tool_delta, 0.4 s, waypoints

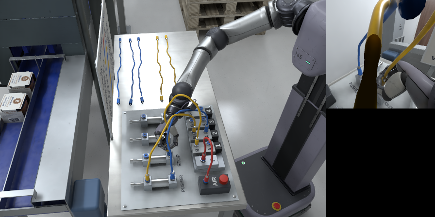R 17 815 579, 25 67 -70, -93 -2 -36, 0, tips 14 33 90, 16 41 91, 5 38 53, -9 36 47. Base. Camera 893, -1 73 69, 100 1 0

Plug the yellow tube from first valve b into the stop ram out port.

R508487508500500500501t502511494i502490493m500500500r500500500 B500500500
